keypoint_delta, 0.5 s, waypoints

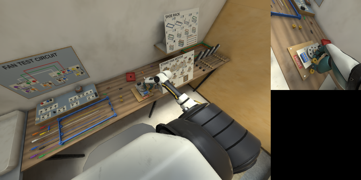R 110 658 483, 0 100 -1, -87 0 49, 19, tips 15 30 124, 23 63 125, 6 64 125, -10 40 66, -21 39 60. Base. Head -29 55. Camera 1553, 0 82 57, 100 0 0

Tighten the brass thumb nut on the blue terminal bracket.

R500500501473500498527500498t504533486i498483494m499483492r500500497l500500497 B500500500
